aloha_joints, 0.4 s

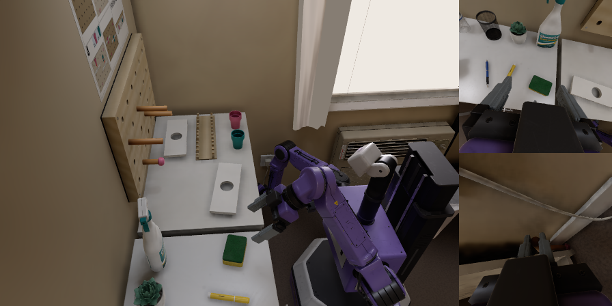R joints 101 52 0 99 -3 83 31, 373 -633 194, 33 -85 -42, -55 19 -81, 18. L joints 159 26 76 61 -29 -120 75, 491 185 953, 71 0 -71, 0 -100 0, 94. Torso joints 191. Base. Camera 586 750 1723, -4 -74 -67, -100 6 -2
[2.772, 0.453, 1.320, 1.072, -0.503, -2.092, 1.304, 1.00, 1.771, 0.903, -0.003, 1.725, -0.051, 1.442, 0.545, 0.19, 0.191, 0.000, 0.000, 0.000]

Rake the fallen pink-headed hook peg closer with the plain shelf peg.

[2.772, 0.453, 1.320, 1.072, -0.503, -2.092, 1.304, 1.00, 1.736, 0.890, 0.027, 1.725, -0.014, 1.475, 0.541, 0.00, 0.191, 0.000, 0.000, 0.000]
